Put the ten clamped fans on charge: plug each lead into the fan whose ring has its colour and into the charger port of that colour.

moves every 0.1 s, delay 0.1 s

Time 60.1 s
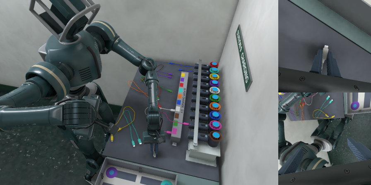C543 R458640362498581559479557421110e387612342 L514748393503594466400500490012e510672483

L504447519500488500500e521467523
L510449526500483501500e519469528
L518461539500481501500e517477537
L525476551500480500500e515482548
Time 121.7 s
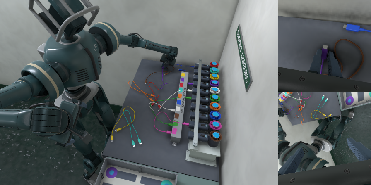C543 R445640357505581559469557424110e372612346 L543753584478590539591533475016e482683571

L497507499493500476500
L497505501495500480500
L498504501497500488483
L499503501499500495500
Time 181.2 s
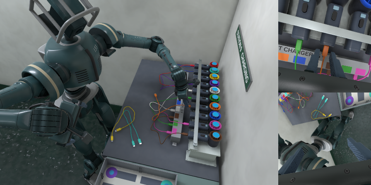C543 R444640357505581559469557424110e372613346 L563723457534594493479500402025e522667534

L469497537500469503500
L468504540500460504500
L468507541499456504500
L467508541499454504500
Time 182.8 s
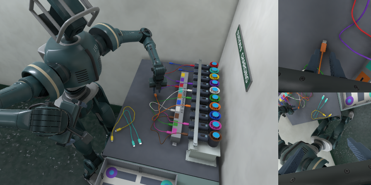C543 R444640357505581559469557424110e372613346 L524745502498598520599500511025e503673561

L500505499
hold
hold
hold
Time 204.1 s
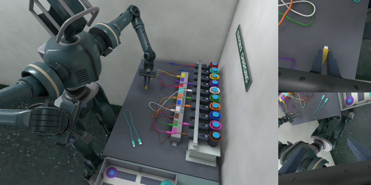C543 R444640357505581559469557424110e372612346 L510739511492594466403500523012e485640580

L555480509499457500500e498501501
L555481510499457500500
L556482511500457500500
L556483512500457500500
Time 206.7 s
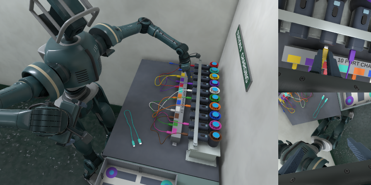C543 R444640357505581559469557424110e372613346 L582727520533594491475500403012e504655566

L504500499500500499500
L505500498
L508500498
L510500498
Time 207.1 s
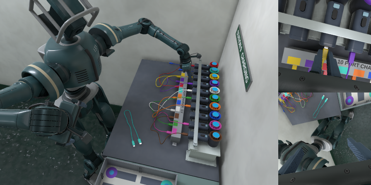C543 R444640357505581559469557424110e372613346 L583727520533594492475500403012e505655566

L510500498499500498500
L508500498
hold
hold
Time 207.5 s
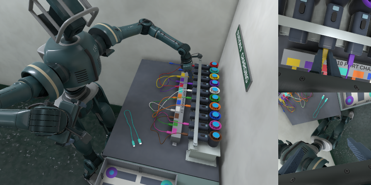C543 R444640357505581559469557424110e372613346 L584727520533594491475500403012e506656565

L504500499500500498500
L500500500500500499500
L499500500
hold
hold
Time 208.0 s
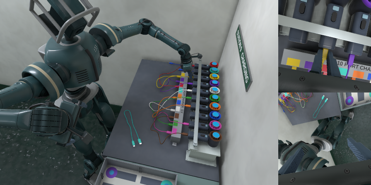C543 R445640357505581559469557424110e372613346 L584727520534594492475500403012e505656565

hold
hold
L499500500
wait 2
L498500500500500500510
L498500500500500500507
hold
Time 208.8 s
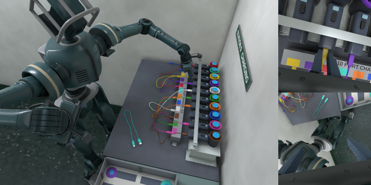C543 R445640357505581559469557424110e372613346 L584727520534594491475500403013e505656565

hold
L499496500500500500506
L495488499
L485483489500502500500
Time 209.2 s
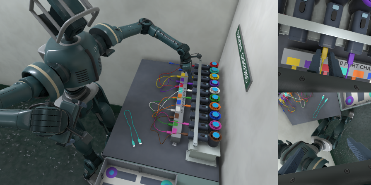C543 R445640357505581559469557424110e372613346 L583726520534594491475500403024e504655566

L472484471500505500500
L463490457500508500500
L460497450500511500500e504498497
L460503448500514501500
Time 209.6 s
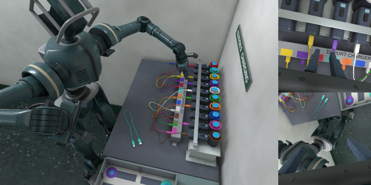C543 R444640357505581559469557424110e372613346 L570721506533594488467500406025e503653567

L460504446500515501500
L459505447500515501500
L459504447500515500500
L459505447500516500500
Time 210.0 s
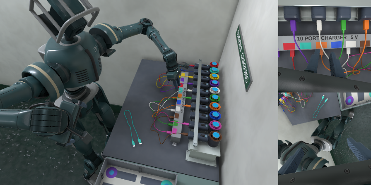C543 R444640357505581559469557424110e372613346 L552722483529594482447500415025e509657561

L459506447500516500500
L459507447500515501500e520515467
L458508448500515501500
L458509449500515500500
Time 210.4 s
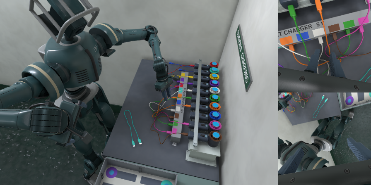C543 R444640357505581559469557424110e372613346 L534725461524594476429500430025e517664546

L458512449500515500500
L459513449500515500500
L458513449500515500500e508518447
L458514450500515501500e505515447
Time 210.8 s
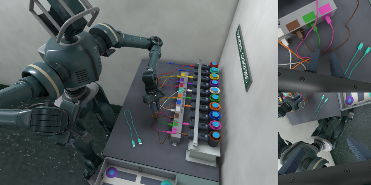C543 R444640357505581559469557424110e372613346 L517729441519594472416501446025e521672531

L459515450500515501500e499517447
L464521456500514500500e494518453
L472529467499511500500e491517465
L482530479499507500500
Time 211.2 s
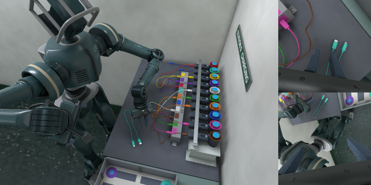C543 R444640357505581559469557424110e372613346 L498738419511594468405500467025e520681504

L492523491
L499514498
hold
hold
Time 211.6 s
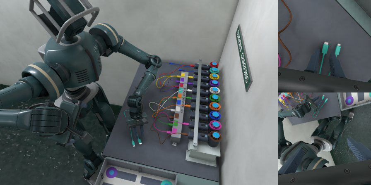C543 R444640357505581559469557424110e372613346 L495746415510594467404500471025e518684502

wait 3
L501500500
hold
L501500500
hold
hold
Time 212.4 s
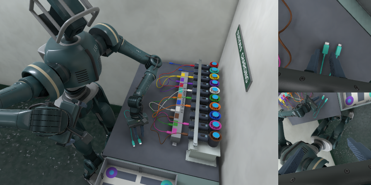C543 R444640357505581559469557424110e372613346 L495747415510594467404500471025e518684502

L500506498
L499513496
L499516496501501500500
L499515497
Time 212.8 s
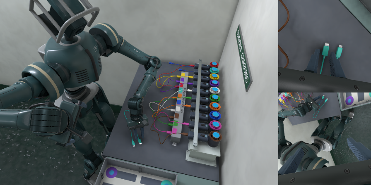C543 R444640357505581559469557424110e372613346 L495751414510594468404500472025e516686501

L499511498
L500507499500500500475
L500503500
hold
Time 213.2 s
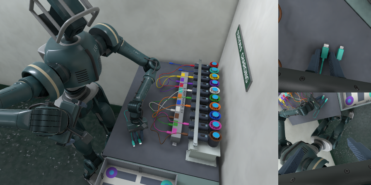C543 R444640357505581559469557424110e372613346 L494754413509594468404500472018e515688500

hold
hold
hold
L501495505
L502487511500499500500
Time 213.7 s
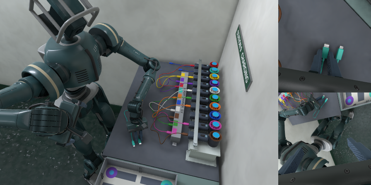C543 R444640357505581559469557424110e372613346 L495754414510594468404500472014e516687501

L503475521499497500500
L506466533500495500500
L510461542500490500500e511478538
L514461547500486500500
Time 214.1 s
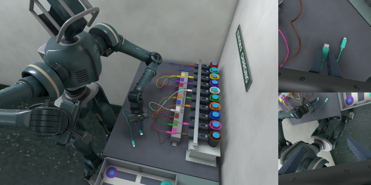C543 R444640357505580559469558424110e372613346 L498740427513594468407500464014e520681514

L518464550501484501500
L521466552501483501500
L524470553500482500500
L527475553500482500500
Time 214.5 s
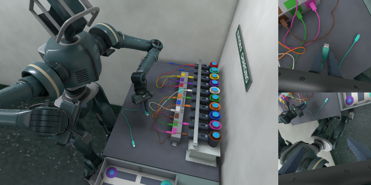C543 R444640357505580559469558424110e372613346 L507725449520594472419500442014e520671536

L531481553501483500500
L535486553501483500500
L539493552500483500500
L542499550500483500500
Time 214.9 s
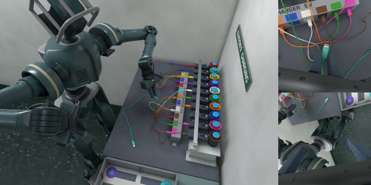C543 R444640357505580559469558424110e372613346 L522719472526594478436500423014e510660558

L544505549500483500500
L544510547500483500500
L541520542500483500500
L537531537501483499500
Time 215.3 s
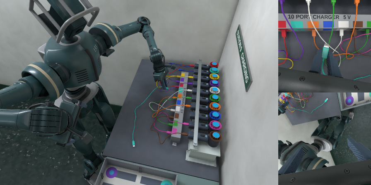C543 R444640357505581559469557424110e372613346 L541724491530594485458499409014e502654569

L528543526501485499500
L518549516500489500500e508510492
L513541516500494500500e505509494
L512528518500497499500e500506499
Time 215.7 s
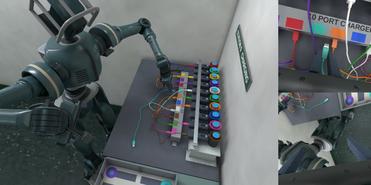C543 R445640357505581559469557424110e372613346 L551742501533594491474500403014e503657567

L508518515e499501501
L506510509
L504504504
hold
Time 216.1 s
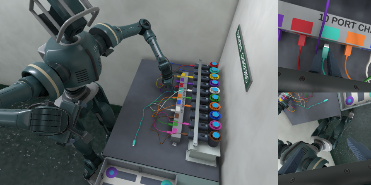C543 R444640357505581559469557424110e372613346 L554748506533594492475500403014e503658567

hold
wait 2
L502500499
L505500499
L506500499
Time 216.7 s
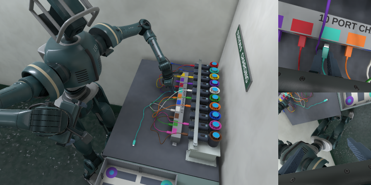C543 R444640357505581559469557424110e372613346 L554748506533594492475500403014e503658567

L505500499
L505499499
L506500499
L509501498500500499500
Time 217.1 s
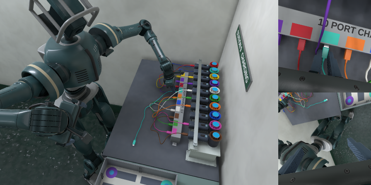C543 R444640357505581559469557424110e372613346 L556747505533594492475500403014e504659566

L512501497499500498500
L512501497
L511501498
L510501498
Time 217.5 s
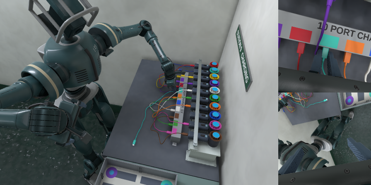C543 R444640357505581559469557424110e372613346 L558747505532594492475500403014e505659565

hold
hold
L505501499
L501500500500500499500
L500500500500500500500
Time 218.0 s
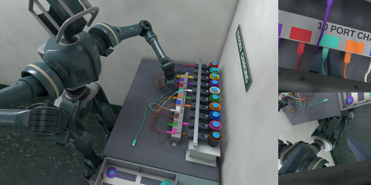C543 R444640357505581559469557424110e372613346 L558747505533594492475500403014e505659565

hold
hold
L500500500500500500510
L500500500500500500507
hold
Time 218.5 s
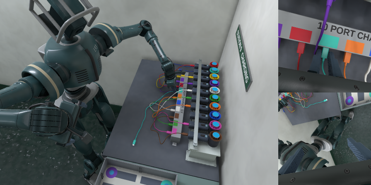C543 R444640357505581559469557424110e372613346 L558747505533594492475500403021e505659565

hold
L499496500
L496487501
L491472500500503500500
L484455498500508500503
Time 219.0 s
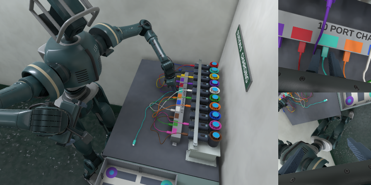C543 R445640357505581559469557424110e372613346 L556743505533594492475500403021e503656568

L478451485500514500500
L474460466500520500500
L472476450500525500500
L471493441500526500500
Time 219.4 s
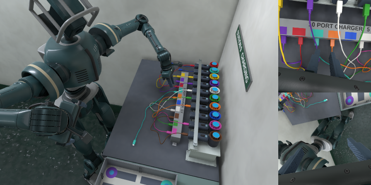C543 R444640357505581559469557424110e372613346 L548726498531594485456500410024e500652571

L468503438500527500500
L465508440500527501500e527519466
L462510442500527500500
L461510444500526500500
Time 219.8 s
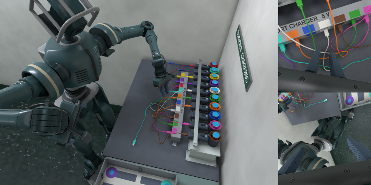C543 R444640357505581559469557424110e372613346 L534726472522594474424500435024e510659559

L460511444500526500500
L460511445500526500500
L459511445500526500500e516518448
L459511445500527500500e513515444
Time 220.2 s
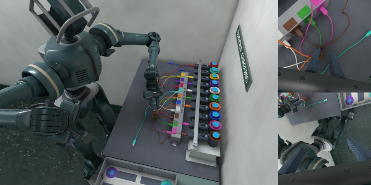C543 R444640357505581559469557424110e372613346 L516730448511594468405500469024e519669540

L460511446500527500500e508514442
L460513446500526500500e503514440
L463517451500523500500
L470523460500518500500
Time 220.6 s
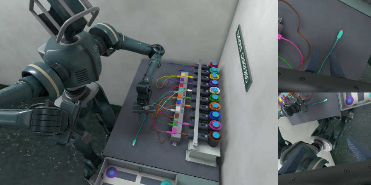C543 R444640357505581559469557424110e372613346 L496736422496594467401500514024e522677508

L480524473499511501500
L491521488499505501500
L498514497
hold
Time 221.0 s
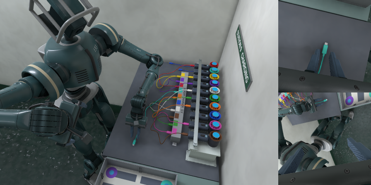C543 R444640357505581559469557424110e372613346 L489746412490594468404500528024e518682500

hold
hold
L499506498
L498513496500501500500
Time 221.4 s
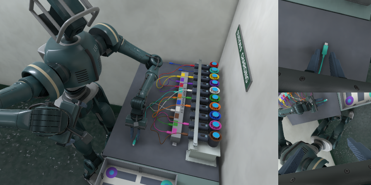C543 R444640357505581559469557424110e372613346 L488747412490594467404500528024e518683500

L497516496
L499515497
L499511498
L500506499500500499476
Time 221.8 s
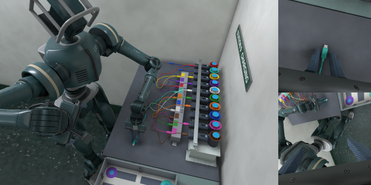C543 R444640357505581559469557424110e372613346 L488753411490594468404499529024e516685498

L500503500
hold
hold
hold
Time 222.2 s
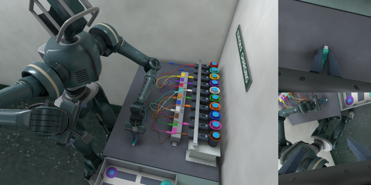C543 R444640357505581559469557424110e372613346 L487754410490594468404500529012e516686498

hold
L502495506
L504488513500499500500
L507477523500497500500
L511468533500494500500e513480535
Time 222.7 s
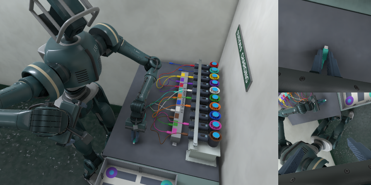C543 R444640357505581559469557424110e372613346 L488752413491594468404500528012e517685501

L515462541500489501500
L517461546500484501500
L519463550500482500500
L521467552500481500500
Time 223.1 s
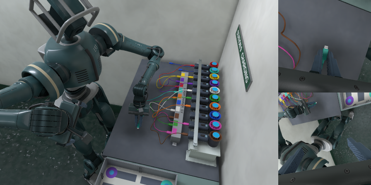C543 R444640357505580559469558424110e372613346 L496734433497594466400500509012e522674525

L523472553501480500500
L525477555501481500500
L527481556500481500500
L528484557500480501500
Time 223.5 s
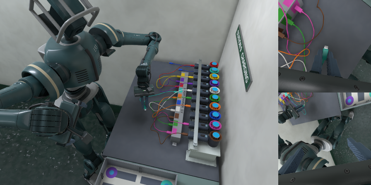C543 R444640357505580559469558424110e372613346 L505724453506594467401500484012e518666545

L528486558500480501500
L529488558500481500500
L529489557501481500500
L530490558501481500500
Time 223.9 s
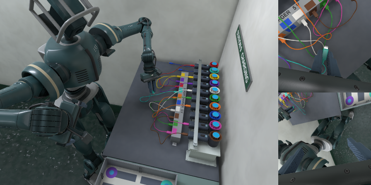C543 R444640357505580559469558424110e372613346 L517717478515594469410500456012e502653569

L533492557500481500500
L535495556500481500500e466485519
L538498554500480500500e475491511
L541501551500480500500
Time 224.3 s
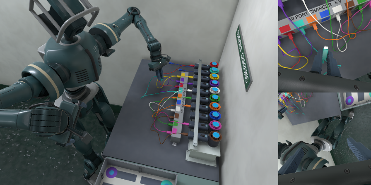C543 R444640357505580559469558424110e372613346 L532714502523594475427499432012e485642580

L544506548501481500500
L547509545501481499500
L550513540500481499500
L552517536500481500500
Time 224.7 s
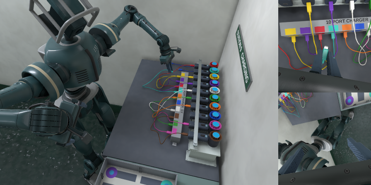C543 R444640357505581559469557424110e372613346 L551716523529594483450500414012e483641581

L551519531500484500500
L549518525501487500500
L542516513501492499500
L534514502
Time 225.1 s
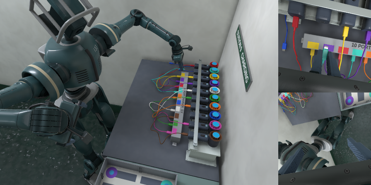C543 R444640357505581559469557424110e372613346 L576724538532594491474500403012e496649574

L523509496500499499500
L514504495500500500500
L507500497
hold
